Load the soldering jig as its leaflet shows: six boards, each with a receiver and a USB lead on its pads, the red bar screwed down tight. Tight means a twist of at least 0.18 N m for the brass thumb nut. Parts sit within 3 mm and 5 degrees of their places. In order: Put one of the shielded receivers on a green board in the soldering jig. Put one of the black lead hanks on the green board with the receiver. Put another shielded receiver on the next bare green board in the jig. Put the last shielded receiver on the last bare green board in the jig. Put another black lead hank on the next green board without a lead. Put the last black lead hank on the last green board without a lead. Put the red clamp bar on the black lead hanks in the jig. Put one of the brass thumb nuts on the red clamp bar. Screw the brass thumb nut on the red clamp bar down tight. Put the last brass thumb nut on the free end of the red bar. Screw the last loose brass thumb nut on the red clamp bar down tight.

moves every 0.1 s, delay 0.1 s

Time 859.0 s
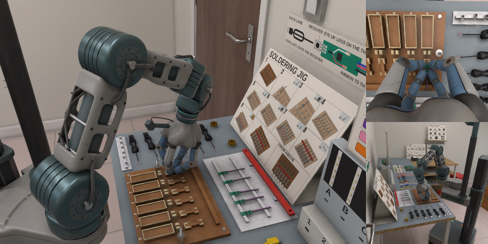C533 R490654435476597493545517588016t500481658i520500657m500515657r485500656e467554392

R501499500r493500502
Rm500502500r493500502
R500498500m500499500r497500501
R499496500m500498500r501500500
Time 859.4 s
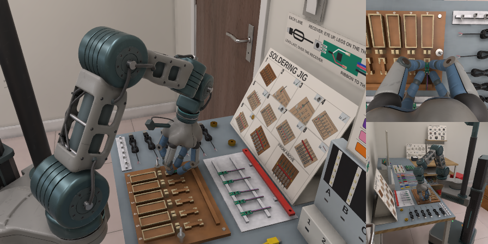C533 R490654435476597493545517588022t500481658i520500657m500522657r478500658e467554392

R500495500r503500500
hold
R500499500
hold
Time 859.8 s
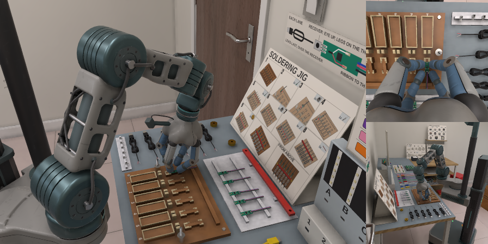C533 R491652435476597493545517588020t500481658i520500657m500520657r481500658e467554391

hold
R500495499
R500490499
R500483500
R500479501
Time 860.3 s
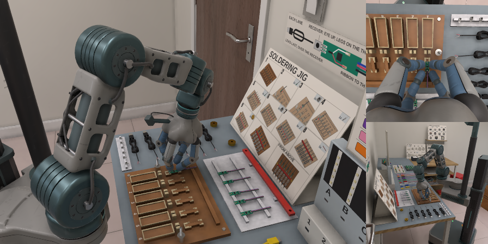C533 R490650435476597493545517588020t500481658i520500657m500520657r481500658e466553391

R500481500
R499487499
R500494500
hold
